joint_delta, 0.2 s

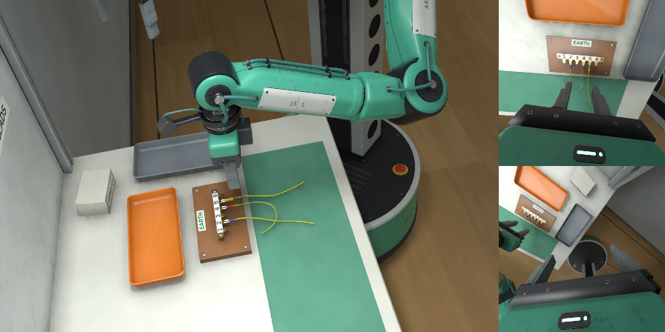R joints 93 18 -74 92 -87 107 -106, 577 -24 328, 0 0 -100, 0 -100 0, 110. L joints 50 27 -39 92 51 -115 169, 633 219 117, 0 1 -100, -78 -63 -1, 40. Torso joints 662. Camera 1160 776 912, -50 -49 -72, -59 79 -13

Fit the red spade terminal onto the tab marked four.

R501500500499501501500500 L517517485509533500507500 T499
